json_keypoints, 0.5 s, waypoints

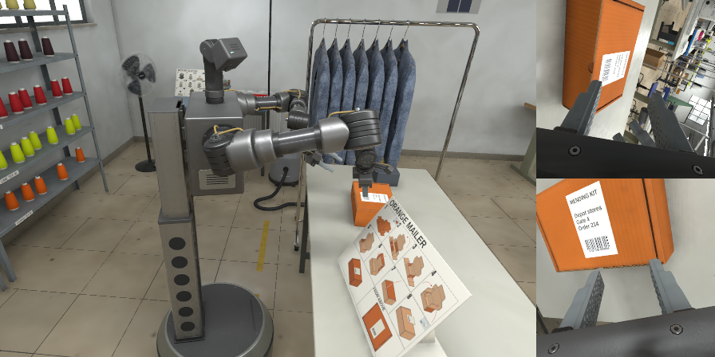R 615 -76 176, 29 35 -89, -28 -86 -43, 50. L 549 99 201, 82 -27 -50, 47 -15 87, 50. Base. Camera 53 -1151 795, 14 88 -45, 99 -15 2
{"right": {"points": [579.4, -117.1, 282.6, 624.7, -45.7, 190.5, 604.9, -105.6, 160.8]}, "left": {"points": [450.2, 131.4, 260.6, 565.9, 93.8, 231.3, 532.4, 104.5, 170.2]}, "base": [0.0, 0.0, 0.000]}

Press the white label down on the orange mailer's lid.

{"done": true}
